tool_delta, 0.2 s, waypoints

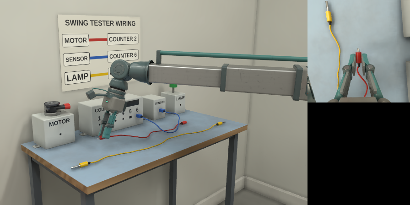R -170 364 1066, -27 94 -20, -59 0 81, 13. Base. Camera 426, 0 23 97, 100 0 0

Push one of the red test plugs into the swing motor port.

R547499491492500522488 B500500500
